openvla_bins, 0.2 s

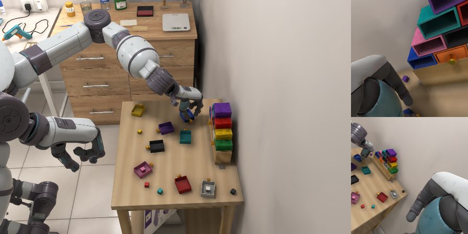R -218 105 799, 1 72 69, 89 -32 33, 11, tips 21 35 153, 23 80 154, 9 54 92. L 69 -11 1434, 7 70 71, -86 40 -32, 7, tips 22 -38 153, 23 -78 154, 9 -55 92. Base. Camera 1834, -1 -72 -69

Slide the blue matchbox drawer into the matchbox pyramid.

128 128 128 128 128 128 25 128 128 128 128 128 128 128 128 128 128 133 132 128 127 129 16 128 128 128 128 128 128 128 128 128 128 128 128
